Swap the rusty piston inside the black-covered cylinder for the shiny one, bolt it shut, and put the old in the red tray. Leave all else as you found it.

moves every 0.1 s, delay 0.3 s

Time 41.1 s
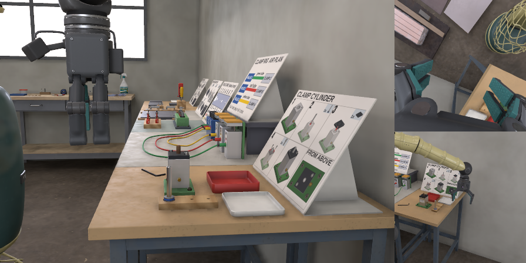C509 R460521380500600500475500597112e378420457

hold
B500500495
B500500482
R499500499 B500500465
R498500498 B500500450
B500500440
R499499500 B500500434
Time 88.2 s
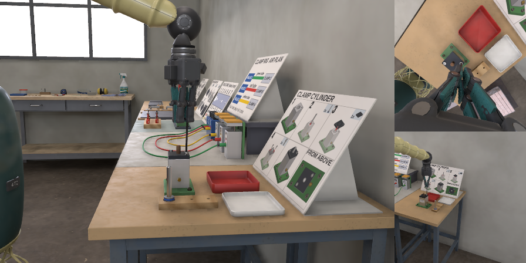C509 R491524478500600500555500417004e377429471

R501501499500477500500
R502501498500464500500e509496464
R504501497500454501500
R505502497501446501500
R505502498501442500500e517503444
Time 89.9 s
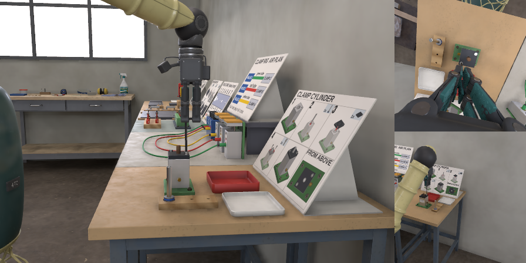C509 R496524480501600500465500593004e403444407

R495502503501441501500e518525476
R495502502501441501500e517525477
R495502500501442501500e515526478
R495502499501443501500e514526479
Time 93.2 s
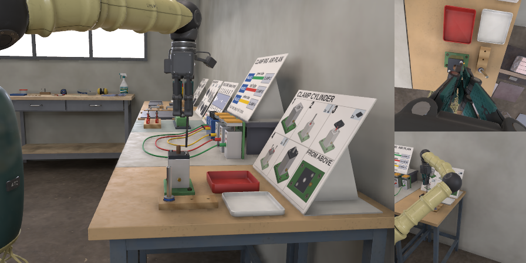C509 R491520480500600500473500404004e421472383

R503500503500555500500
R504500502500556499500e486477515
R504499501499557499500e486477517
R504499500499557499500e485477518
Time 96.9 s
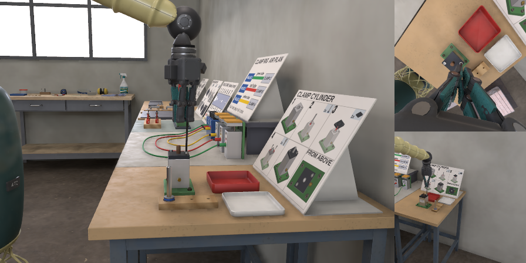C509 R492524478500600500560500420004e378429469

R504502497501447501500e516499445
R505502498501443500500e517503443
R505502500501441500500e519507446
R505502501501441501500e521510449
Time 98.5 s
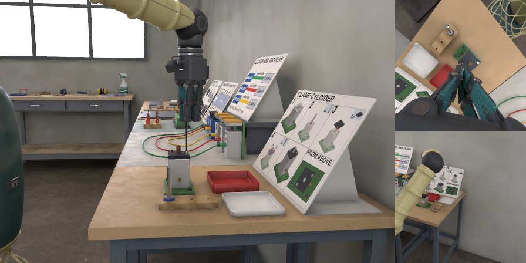C509 R495523482501600499421501561005e407449401

R495502500501442501500e516525479
R495502500501443501500e514525480
R495502498501444501500e513525481
R495502497501444501500e513525482
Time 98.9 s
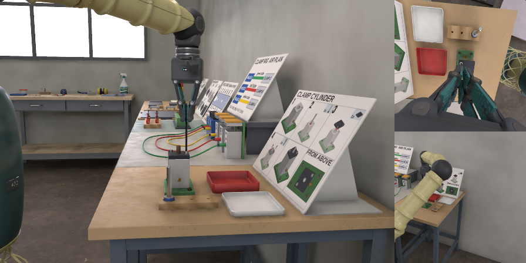C509 R493523482500600499401500489004e414459392

R496502497501444502500e513525483
R497502496501443502500e513525485
R498502496501444502500e512525487
R499502495501446501500e511524489
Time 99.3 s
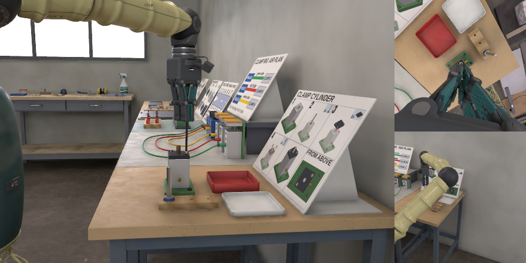C509 R491523481501600499451500413004e419469385

R500502495500448501500e511523490
R501502496500451501500e511520493
R501502497500459501500e509516495
R501502498500470501500
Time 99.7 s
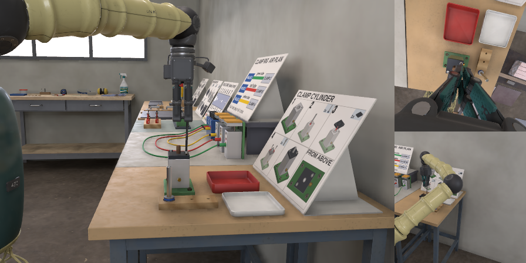C509 R491523479501600500519500402004e423479380

R500501499500483501500
R500498500500496501500
R499493500499503501500
R499488500
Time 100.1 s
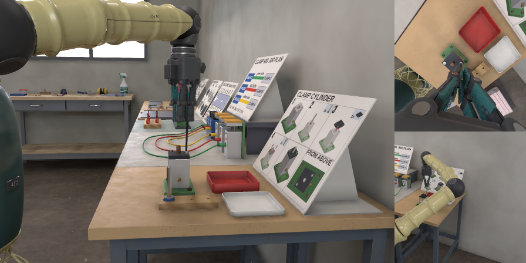C509 R492523478501600500561500421004e426484378

R499489500
R500495501
hold
hold
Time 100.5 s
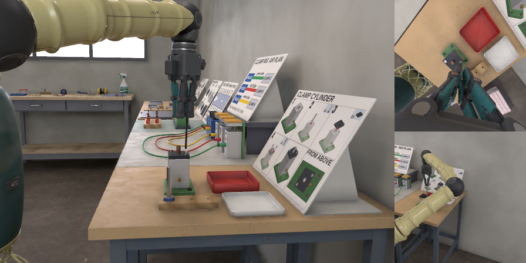C509 R491519478500600500558500419004e425482379

hold
R500500501500510500500
R500500502500523499500e497494502
R499499504500536499500
R499499505500545499500e491484506
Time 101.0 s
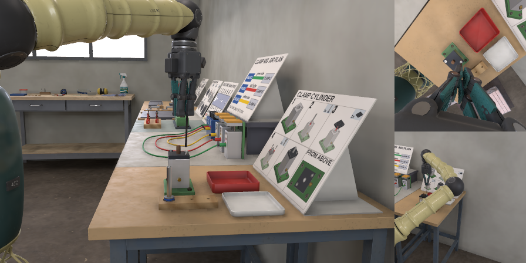C509 R491519478499600500554500416004e425481380

R499499505500550500500e490482508
R500500505500552500500e490480509
R501499504500554499500e489478510
R502499504499554499500e488478512
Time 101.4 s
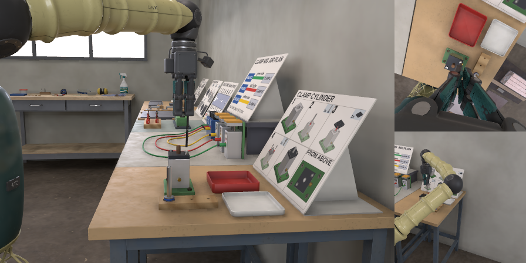C509 R491519479500600500503500400004e422475383

R502500504499555500500e488478514
R503500503500555500500e487478514
R504499502500556499500
R504499501499557499500e486477517
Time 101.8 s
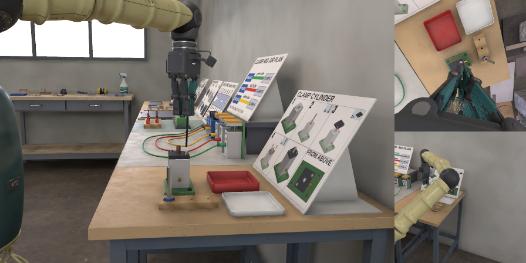C509 R492519481500600500429500429004e417465388

R504499501499558499500e486478518
R505501499500558499500e485477519
R504500498500558499500e483477521
R503499498500558500500e483477523
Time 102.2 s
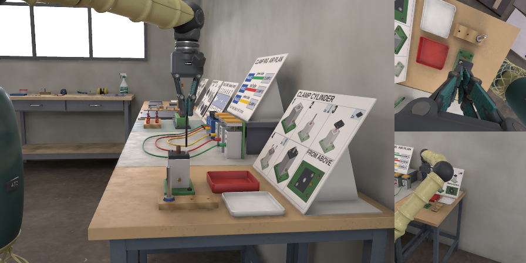C509 R494519482500600500402500517004e411455395

R503500497499558500500
R502500496499558500500e481478526
R501500496499558499500e481479527
R500500495499558499500e480479530
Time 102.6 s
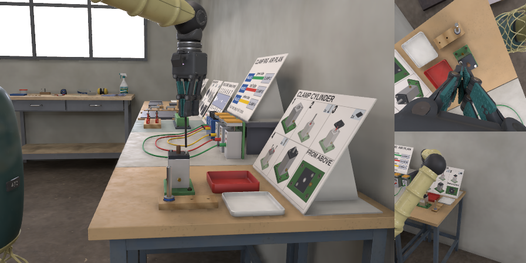C509 R495520481500600501441499581004e403445405

R499500495500557500500e479480533
R498500496500558500500e479481536
R497499496499558499500e479482538
R496499497499558500500e479484541
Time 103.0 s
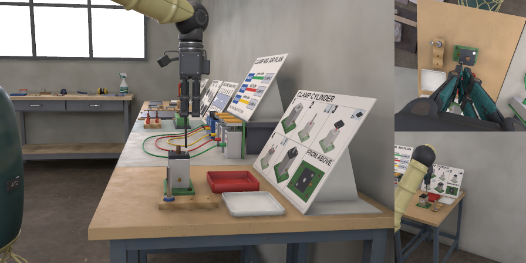C509 R496520479500600500535500594004e395436418

R496500498499558500500e480487545
R496501499499558500500e480490547
R495500500499557499500e481493549
R495500501499557499500e482495552
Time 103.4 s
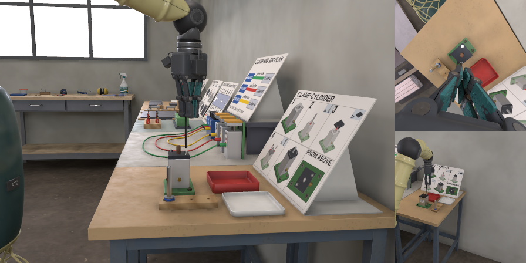C509 R494520477500600500590500543004e386430436

R496500501500554500500e485499551
R497500502500550500500e488502547
R497501502499540500500
R498500502499528500500
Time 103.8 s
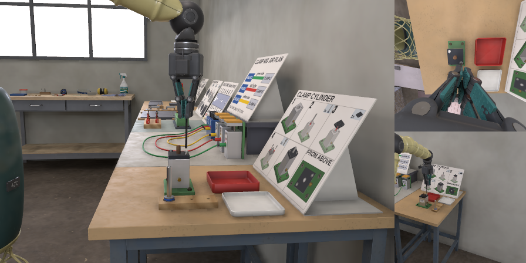C509 R492521477500600500587500451004e379427458

R499501501500516500500
R500503500500506500500
R500504499
R500504500500500500500
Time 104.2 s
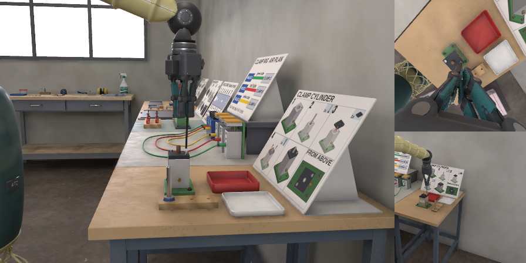C509 R492521478500600500556500417004e377429471

R500504501
R499504500
R499503500
R500502500
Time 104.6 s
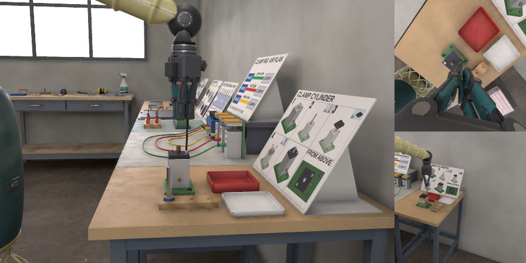C509 R492523478500600500556500417004e377429471

hold
hold
R500501500500490500500
R501501499500477500500e505496475
